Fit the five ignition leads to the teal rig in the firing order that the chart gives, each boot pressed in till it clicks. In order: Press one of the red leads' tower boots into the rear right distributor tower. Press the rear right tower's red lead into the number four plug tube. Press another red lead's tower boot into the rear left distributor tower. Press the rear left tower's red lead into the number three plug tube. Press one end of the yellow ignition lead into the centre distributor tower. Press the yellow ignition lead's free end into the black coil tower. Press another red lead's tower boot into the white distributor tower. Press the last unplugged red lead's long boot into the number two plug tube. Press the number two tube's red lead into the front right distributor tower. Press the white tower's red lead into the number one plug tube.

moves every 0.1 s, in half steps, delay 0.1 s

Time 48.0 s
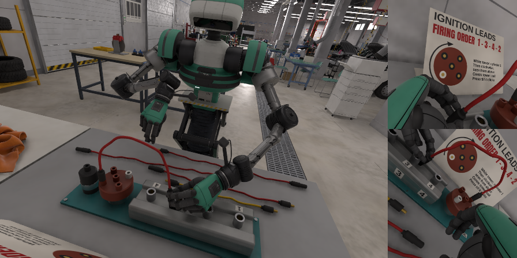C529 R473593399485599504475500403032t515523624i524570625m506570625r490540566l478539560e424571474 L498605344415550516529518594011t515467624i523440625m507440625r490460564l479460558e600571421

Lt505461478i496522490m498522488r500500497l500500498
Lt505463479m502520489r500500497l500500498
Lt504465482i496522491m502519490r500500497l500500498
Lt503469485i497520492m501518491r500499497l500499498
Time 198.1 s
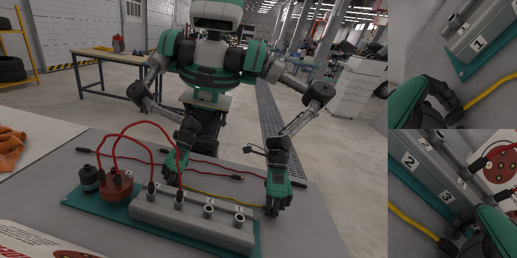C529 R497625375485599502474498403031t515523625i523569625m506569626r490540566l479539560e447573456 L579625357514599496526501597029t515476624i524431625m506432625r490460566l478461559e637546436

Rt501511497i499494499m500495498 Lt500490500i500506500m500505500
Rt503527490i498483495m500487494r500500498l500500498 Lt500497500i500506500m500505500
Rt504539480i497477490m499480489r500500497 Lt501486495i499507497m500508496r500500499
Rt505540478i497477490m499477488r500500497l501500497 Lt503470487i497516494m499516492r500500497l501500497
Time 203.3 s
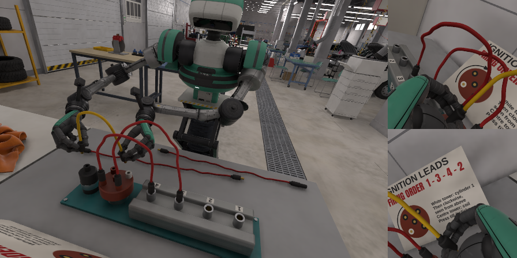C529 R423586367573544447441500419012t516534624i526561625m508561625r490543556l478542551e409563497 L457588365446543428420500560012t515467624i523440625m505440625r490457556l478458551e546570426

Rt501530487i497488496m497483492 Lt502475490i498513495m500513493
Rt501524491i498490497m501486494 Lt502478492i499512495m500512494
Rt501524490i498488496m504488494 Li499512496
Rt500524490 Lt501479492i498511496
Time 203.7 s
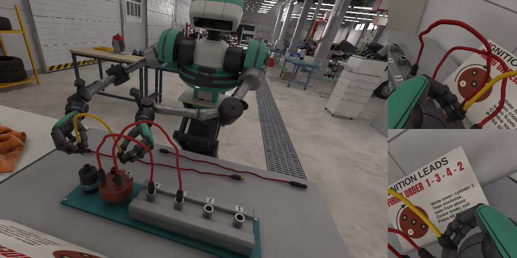C529 R423586367572544447441500419013t516534624i524562625m505560625r490543556l478542551e410563496 L457589364445544429421500561012t515468624i524440625m506440625r490457556l478458551e545569426

hold
hold
Lt502477492i498512496
Rt500524490m499485493 Lt502475491i498513496m499513494
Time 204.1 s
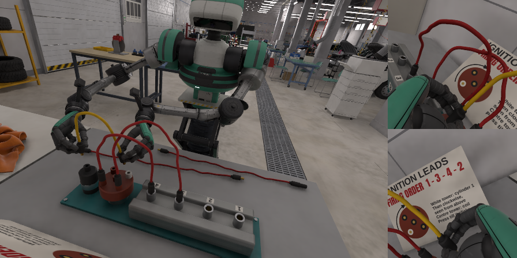C529 R423586367572544447441500419012t516534624i525562625m507561625r490543556l478542551e409563496 L457589364445544429421500561012t515468624i523439625m507440625r490457556l478458551e546569426

hold
Lt502476491
Lt502477491i498512495
Lt502478492i498511496m499512494
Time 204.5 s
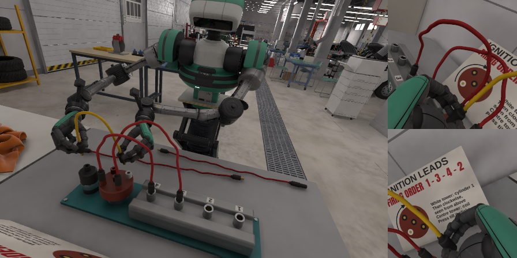C529 R423586367572544447441500419012t516534624i525562625m507561625r490543556l478542551e409563496 L457589364445544429421500561012t515468624i524439626m507440625r490457556l478458551e546569426

Lt501479492
hold
hold
hold
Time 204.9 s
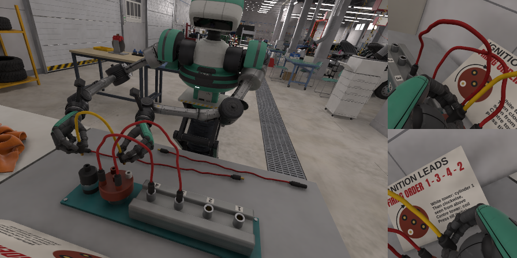C529 R423586367572544447441500419012t516534624i525562625m507561625r490543556l478542551e409563496 L457589364445544429421500561012t515468624i523439626m507440625r490457556l478458551e546569426

hold
hold
hold
hold
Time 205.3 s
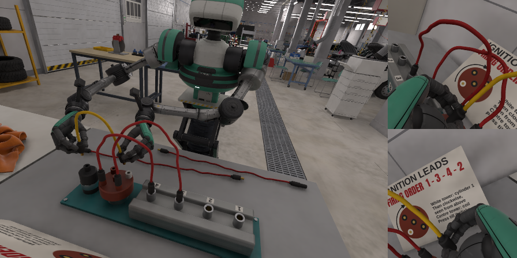C529 R423586367572544447441500419012t516534624i525562625m507561625r490543556l478542551e409563496 L457589364445544429421500561013t515468624i523439626m507440625r490457556l478458551e546569426

hold
hold
hold
hold
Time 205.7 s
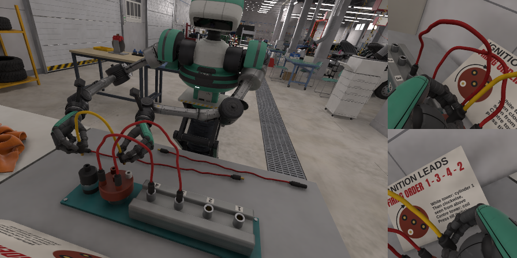C529 R423586367572544447441500419012t516534624i525562625m508561625r490543556l478542551e409563496 L457589364445544429421500561012t515468624i523439626m507440625r490457556l478458551e546569426

hold
hold
hold
hold
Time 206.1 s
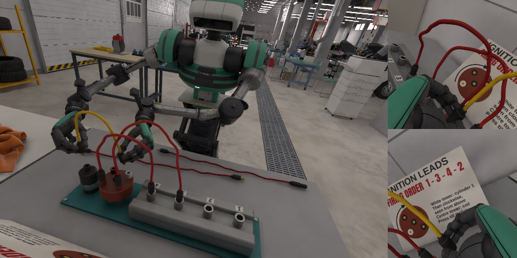C529 R423586367572544447441500419012t516534624i525562625m508561625r490543556l478542551e409563496 L457589364445544429421500561012t515468624i523439626m507440625r490457556l478458551e546569426

L497504495
L493508489e491488496
L490512484e485480491
L487516481e482476492
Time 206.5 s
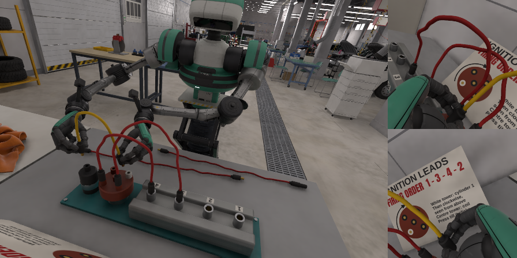C529 R423586367572544447441500419012t516534624i525562625m508561625r490543556l478542551e409563496 L456590363445544429421500561012t515468624i523439626m507440625r490457556l478458551e545568425

Ri498489496m498485492 L489516482500500500500e483480496
L493512487t502475490i499512496m498514493e487484497
L494508493t502473489i499513495m498515493
L497506495
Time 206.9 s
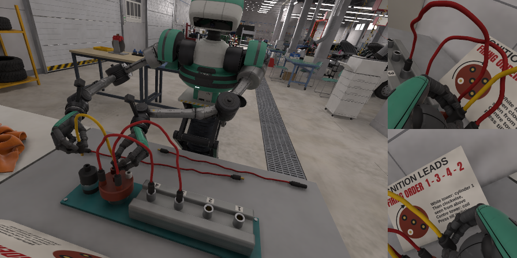C529 R423586367572544447441500419012t515534624i525562625m507561625r490543556l478542551e409563496 L454593359445544428421500561012t515467624i524439626m506440625r490457556l478458551e541564424

L495504495m500513493
Rt501525489m498484492 L494506491t502474489
L494506491
L496504493
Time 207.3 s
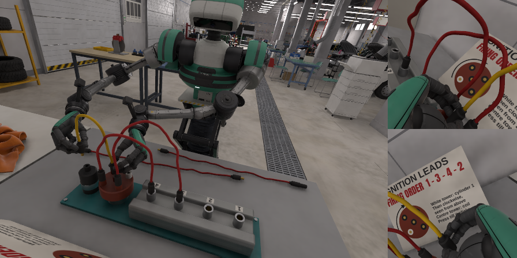C529 R423586367572544447441500419012t515534624i525562625m506561625r490543556l478542551e409563496 L453595358445544429421500561012t515467624i525440625m506441625r490457556l478458551e539564425

L497502495
L497504495
hold
L500506500t502471488i497514495m500515493
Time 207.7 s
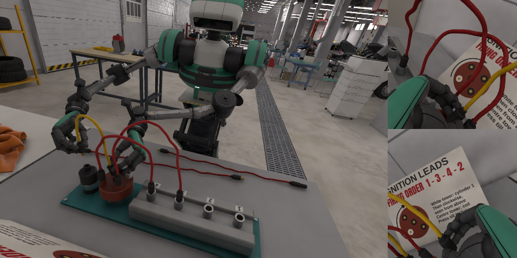C529 R423586367572544447441500419012t515534624i525562625m506560625r490543556l478542551e409563496 L452595357445544429421500561012t516467624i525439625m506441625r490457556l478458551e538563426

L501506504t503467485i496517494m499517492
L503506505i496517493
L506506507t503468485
L504508509t502470486m502515493
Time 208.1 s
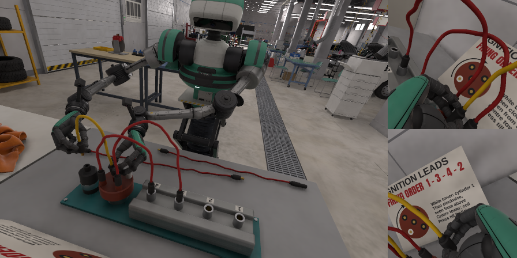C529 R423586367572544447441500419012t515534624i525562625m506560625r490543556l478542551e409563496 L453596357445544428421500561011t516466624i524439626m503441625r490457556l478458551e538563426

L504506509
L504506509t502471487i497516493m502514493
Lt501473488i497516494
Rt502526489i497488496 L500508502t501474489i496515495
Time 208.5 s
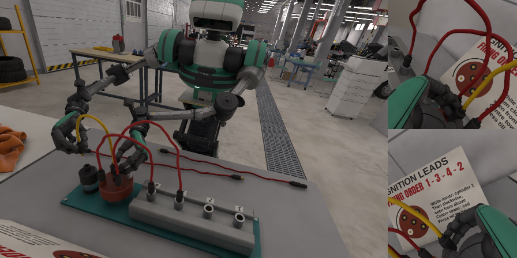C529 R423586367572544447441500419012t515534624i525562625m506560625r490543556l478542551e409563496 L453596359445543428421500561011t516466624i525439625m505441626r490457556l478458551e540565426

L498510500i496515495
L498512500t500475489m500514493
Lt500476490m501513493
hold
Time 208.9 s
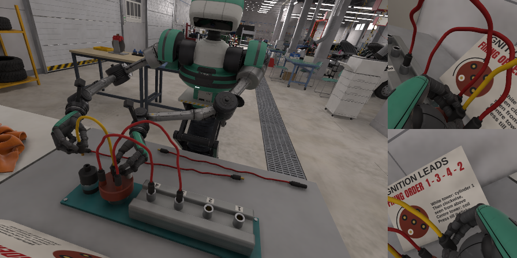C529 R423586367572544447441500419012t515534624i523562625m506560625r490543556l478542551e409563496 L453597358445543428421500561011t516466623i525438626m505441625r490457556l478458551e539565426

hold
hold
L500508502502504500500
L502512500502508500500
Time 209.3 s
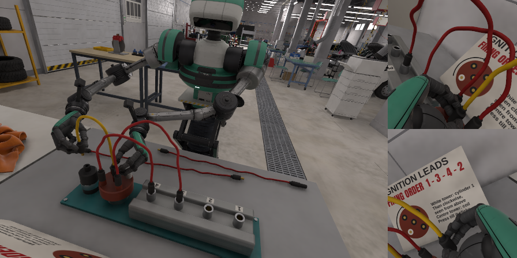C529 R423586367572544447441500419012t515534624i523562625m506560625r490543556l478542551e409563496 L453597359445543429421500561011t516466624i525439626m507440625r490457556l478458551e539565426

L502516500500510500500
L501518498500508498500
L498518500501494498500
L496520501504480499500t498475489i497516494m498515493
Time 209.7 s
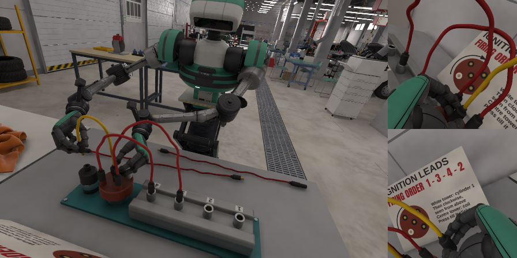C529 R423586367572544447441500419012t515534624i523562625m506560625r490543556l478542551e409563496 L453598359441543431424501565011t518466623i525439626m507441625r490457556l478458551e542566425

L495520503504474499500
L497522503502480500500t497473488i496517493
L500516498502502500500
L503516495504520499500
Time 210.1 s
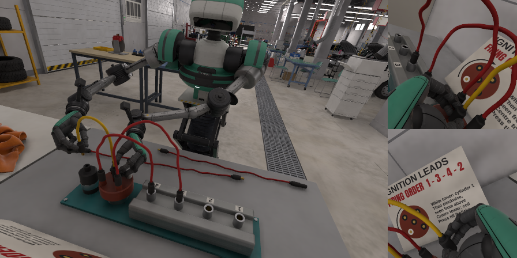C529 R423586367572544447441500419012t515534624i523562625m506560625r490543556l478542551e409563496 L453599359452542423416501554011t517466623i525439626m506440625r490457556l478458551e533564431

L505516495504518499500t499472488i496518493m499517492
Lt499471487
Lt498470486
Lm499515492
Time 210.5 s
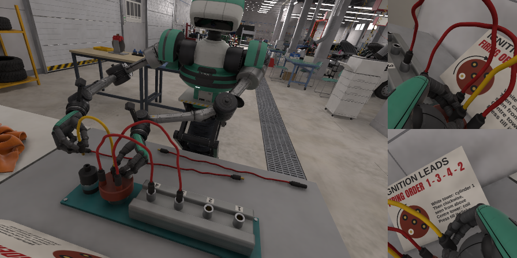C529 R423586367572544447441500419012t515534624i523562625m506560625r490543556l478542551e409563496 L453599359444543429421500562011t517466624i524439625m506441625r490457556l478458551e539566427

L500514498t498477491i498513495m499512494
L500506498t499492498i499505499m500504499
L500498498t500501500i500499500m501500500
L503494503t500501500m500499500
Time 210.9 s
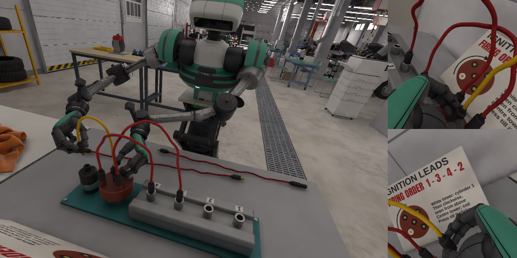C529 R423586367572544447441500419012t515534624i523562625m506560625r490543556l478542551e409563496 L453599359445543429421500562013t517467624i524439626m506441625r490457556l478458551e540566427

L506488509t500501500i500498500m500498500
L515478519t500501500i500498500m500498500
L521470528t500504500i500496500m500494500r500501501l500501501e533496475
L521456528t499504500r500501502e532488471
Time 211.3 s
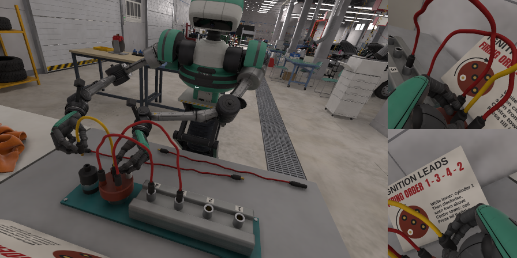C529 R423586367572544447441500419012t515534624i523562625m506560625r490543556l478542551e409563496 L455596362445544429421500562017t517469624i524436626m506438625r490457556l478458551e543567425

L518442522r500502506l501502505e527486475
L512430515t499501500r500501504l501501504e519484479
Rt501526489 L509426510500500500500r500501507e511472477
L504438507l500500502e505468478
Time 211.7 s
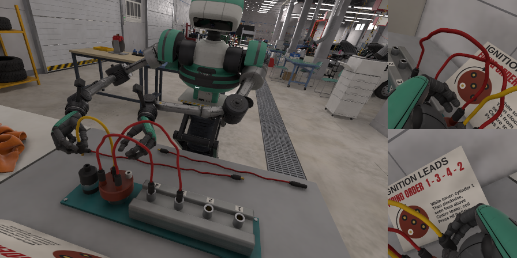C529 R423586367572544447441500419012t515534624i523562625m506560625r490543556l478542551e409563496 L459584366444544429421500562024t516473624i524433626m506433625r490459561l479460555e548564420

L503460505r500501503e502472485
L503482503r500500502l500500502e500486492
L500492500r500500501l500500502
hold
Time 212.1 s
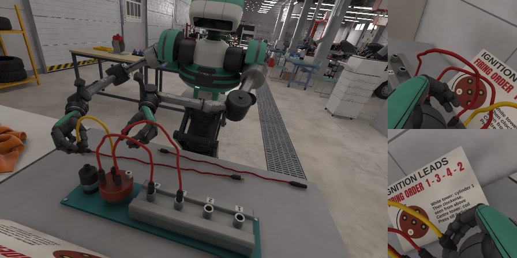C529 R423586367572544447441500419012t515534624i523562625m506560625r490543556l478542551e409563496 L460577367444544429421500562025t516473624i524433626m506433625r490460566l478461557e549559417

Ll500500502
R502500500500500502500 Ll501500501
R503506497503500505500
R505512495507500511500
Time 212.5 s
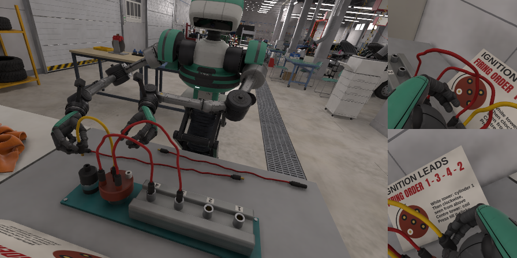C529 R423587366572545447441500419012t515534624i523562625m506560625r490543556l478542551e409563496 L459577366444544429421500562025t516473624i524433626m506433625r490460566l479461559e549559416

R508518490512500515500
R511524487516500521500
R511522487513502517500t501528488i498486495m500483491
R510518489507502511500
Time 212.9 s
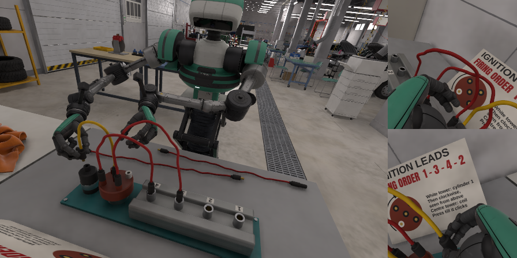C529 R425591364566557452441500419012t515534624i523562625m506560625r490543556l478542551e409562493 L459577366444544429421500562025t516473624i524433626m506433625r490460566l479461559e549559417

R507512494503500505500t501527489i499487496
R505508497t501526489i499489496m497484491
R507508496i498490497
R509510494t501529487i497489496m497483491
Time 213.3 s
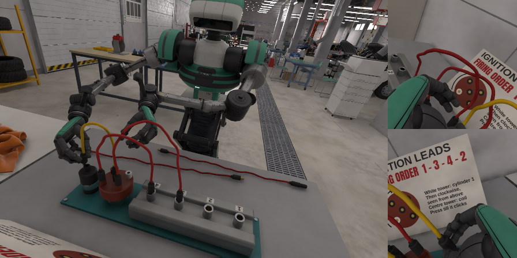C529 R426593363564560453441500419012t515534624i525561625m508560624r490543556l478542551e410562490 L459577367444544429421500562025t516473624i524433626m506433625r490460566l479461559e549559417

R511512493t502532485i497487495m498482490
R511514493t503536482i497484494m498480489
R511514495t503536481i497483493
R511516495t503537481
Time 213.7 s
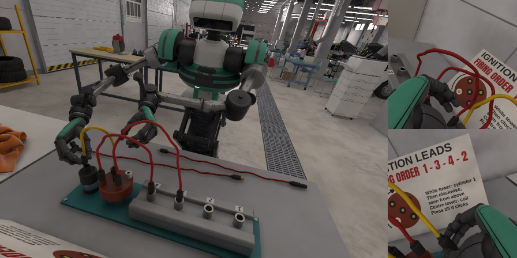C529 R427594362564560452441499420012t516534624i524562625m506560623r490543556l478542551e411563489 L459577367444544429421500562025t516473624i524433626m506433625r490460566l479461559e549559417

R510516498t502538480i497482493
R506518499
R504520501498498492500
R503520503493498487500e502506508
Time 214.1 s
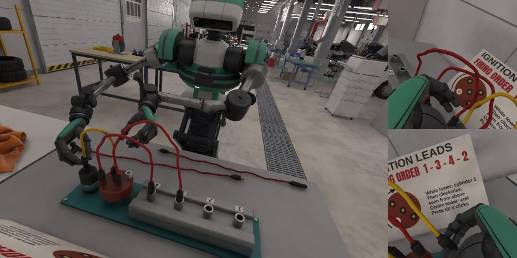C529 R427594362564560452441499420012t516534624i524562626m506560623r490543556l478542551e411563489 L459576367444544429421500562025t516473624i524433626m506433625r490460566l479461559e549559417

R501522504492498484500t501536481m499481491
R501524504492500484500
R503524503492500484500
R503526503492500485500t504537480i497479491m501483492
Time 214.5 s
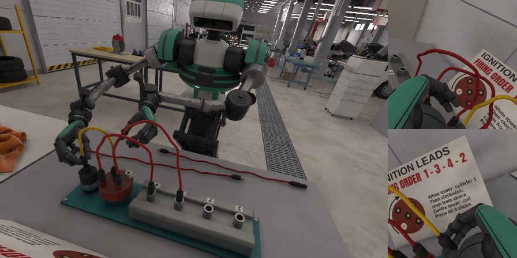C529 R426594362570549448440499420011t516535623i523562626m504559623r490543556l478542551e411564490 L459576367444544429421500562025t516473624i524433626m506433625r490460566l479461559e549559417

R502526501
R506526500t504538479m500482492
R508526500
R508528500t500536480
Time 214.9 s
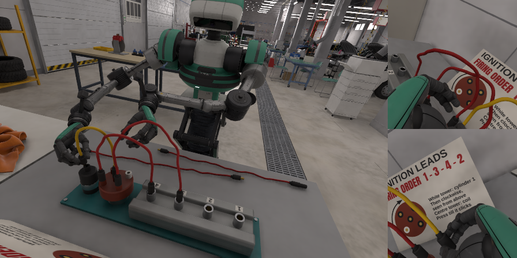C529 R425595362572544446440499420011t520535623i524563626m508560624r490543556l478542551e413567491 L459576367444544429421500562025t516473624i524433626m506433625r490460566l479461559e549559417

hold
R511526501
hold
hold
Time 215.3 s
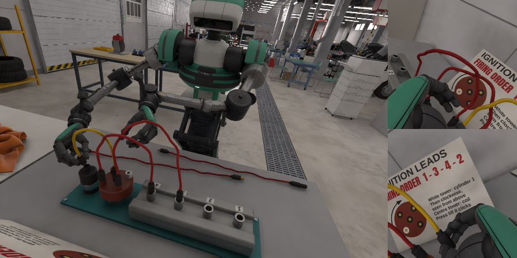C529 R425595362571544445440498420011t522536623i525565626m509560624r490543556l478542551e413568491 L459576367444544429421500562025t516473624i524433626m506433625r490460566l479461559e549559417

R511518501 L508500506
R509510502 L521500517e520518499
R504498501504498501500 L541500531501504498500e542540504
R502486500505498503500 L559498538503506497500e562552507
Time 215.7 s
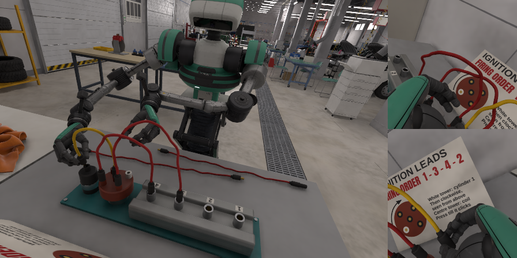C529 R425595362572544446440499420011t521536623i524564626m508560624r490543556l478542551e413567491 L462576370444544430422500562025t516473624i524433626m506433625r490460566l479461559e551560416

R502478500506498507500t500535481 L582498537507512494500
R499474502507500511500t501532484i496479492m497483492e481466499 L597502531510520491500e613534498
R497482505510500514500t500525489i497483494m497487494 L608506520513526486500e633526503
R499490504512500515500t499523490i498484494m497488494 L610508511513530484500e644510507
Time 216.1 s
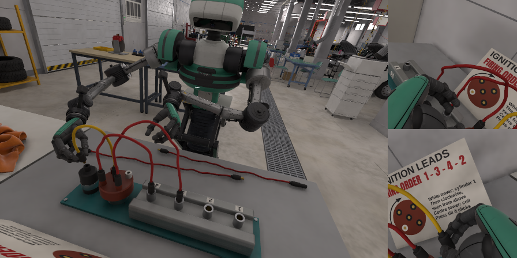C529 R425591362569551449441499419011t520536623i523564626m508560625r490543556l478542551e410563491 L479576377439551439429500571025t516473624i524433626m506433625r490460566l479461559e568569416

R499494504513500517500i499484495m498489495 L611510507514532484500e650486507
R499494504513500517500 L611510507514532482500e650468513
R499496504510500514500t501525489 L607512508512532481500e645456525
R500496502507500511500 L601514509512532481500e637446535
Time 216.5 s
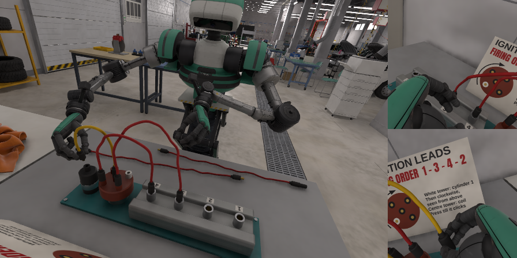C529 R424590364563563454441500419012t519535623i524564626m506560625r490543556l478542551e408558491 L502579379435563459447501585025t516473624i524433626m506433625r490460566l479461559e599568418

R500498502506500507500 L595520507511530479500e622436541
R500500502503500505500 L590524504511530477500
R500500500 L587524501511530477500
L587526502508530475500
